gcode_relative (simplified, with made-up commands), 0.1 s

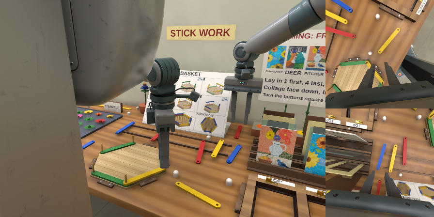R 592 -316 121, 0 0 -100, 19 98 0, 36. L 297 -90 90, 0 0 -100, -93 -36 0, 36. Base. Camera -237 -238 440, 91 25 -32, 26 -96 -1

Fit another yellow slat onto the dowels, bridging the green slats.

T2 G91 G1 X-3.3 Y-18.2 Z-1.8 A0.1 B0.1 C-8.1 S35.8
